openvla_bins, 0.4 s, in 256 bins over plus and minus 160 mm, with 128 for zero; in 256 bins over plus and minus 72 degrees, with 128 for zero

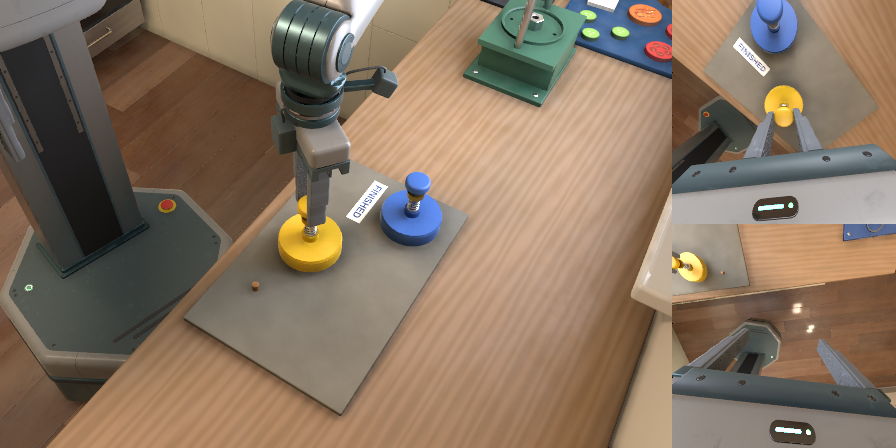R -369 -41 592, -4 62 78, -73 51 -44, 128. L -34 -26 856, -4 62 78, 36 74 -57, 34. Camera 1624, 4 -62 -78

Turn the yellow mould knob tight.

128 128 128 128 128 128 255 128 128 128 125 182 196 51
